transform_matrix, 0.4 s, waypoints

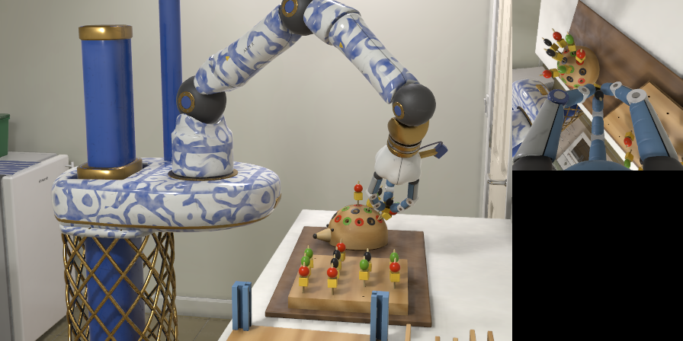R 487 -161 131, -18 52 -83, 3 -84 -54, 12, tips 0 -13 147, 13 7 147, -12 7 147. Base. Camera 558 -1656 503, -22 96 -20, 98 22 -1
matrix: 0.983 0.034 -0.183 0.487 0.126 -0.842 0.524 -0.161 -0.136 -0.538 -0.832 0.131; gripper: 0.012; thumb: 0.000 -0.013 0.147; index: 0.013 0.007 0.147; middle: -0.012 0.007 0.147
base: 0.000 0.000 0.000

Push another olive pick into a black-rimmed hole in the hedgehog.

matrix: 0.957 -0.077 -0.281 0.484 0.113 -0.790 0.603 -0.129 -0.269 -0.608 -0.747 0.117; gripper: 0.000; thumb: 0.000 -0.008 0.145; index: 0.006 0.004 0.143; middle: -0.005 0.003 0.143
